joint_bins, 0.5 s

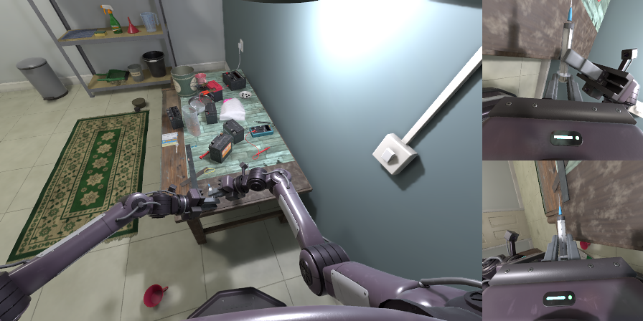R joints 24 -4 -3 57 -68 -35 -109, 545 57 86, 15 80 -59, 2 -59 -80, 15. L joints 31 43 -59 86 -35 9 -52, 502 50 89, 25 -79 -56, 27 -50 82, 16. Torso joints 461. Camera 133 -8 749, 66 -7 -75, -11 -99 0

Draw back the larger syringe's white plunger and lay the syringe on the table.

128 128 128 128 128 128 128 19 115 138 129 152 136 117 132 22 128
